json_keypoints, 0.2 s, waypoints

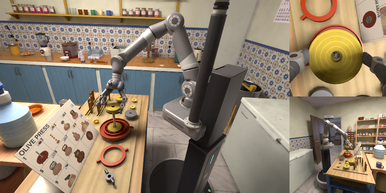R 381 380 234, -24 35 -90, 82 57 1, 84, tips 0 -58 176, 30 95 176, 0 49 178, -30 94 176. Base. Camera -356 738 758, 66 -56 -49, -63 -77 3
{"arm": {"points": [409.4, 337.4, 342.3, 338.3, 350.0, 233.3, 423.3, 409.6, 234.2], "thumb": [0.0, -57.8, 176.0], "index": [30.3, 94.9, 176.4], "middle": [0.0, 49.3, 178.1], "ring": [-30.3, 94.3, 175.8]}, "base": [0.0, 0.0, 0.000]}

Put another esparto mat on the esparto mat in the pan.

{"arm": {"points": [411.2, 338.2, 331.2, 346.1, 355.1, 222.3, 419.1, 406.4, 223.1], "thumb": [0.0, -46.5, 175.1], "index": [30.3, 95.7, 175.9], "middle": [0.0, 33.3, 176.2], "ring": [-30.3, 94.4, 175.8]}, "base": [1.1, 0.0, 0.000]}
